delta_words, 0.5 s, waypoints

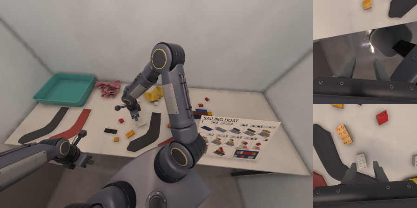R -145 692 380, 0 100 0, -35 0 94, 41. L -340 610 91, 0 100 0, 94 0 -35, 44. Base. Head -33 55. Camera 811, 0 82 58, 100 0 0

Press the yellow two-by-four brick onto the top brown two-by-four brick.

R left 48 down 69 near 87 ccw 19 L left 1 tipaway 0 B500500500 E500500
